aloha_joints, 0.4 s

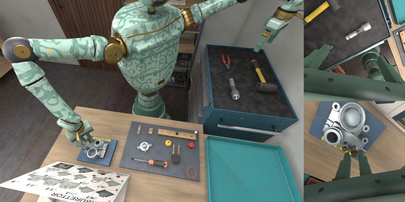R joints 11 115 -67 118 98 -31 19, 177 -541 117, -1 0 -100, 0 -100 0, 18. L joints 138 54 -114 87 161 -130 77, 458 360 476, 0 0 -100, 0 -100 0, 110. Torso joints 394. Base. Camera 637 -446 867, -48 36 -80, 60 80 0
[2.413, 0.946, -1.997, 1.525, 2.802, -2.261, 1.349, 1.00, 0.185, 2.013, -1.177, 2.066, 1.705, -0.539, 0.328, 0.17, 0.394, 0.000, 0.000, 0.000]

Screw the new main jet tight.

[2.414, 0.946, -1.998, 1.524, 2.803, -2.261, 1.349, 1.00, 0.234, 2.000, -1.209, 2.067, 1.679, -0.562, -0.477, 0.16, 0.394, 0.000, 0.000, 0.000]
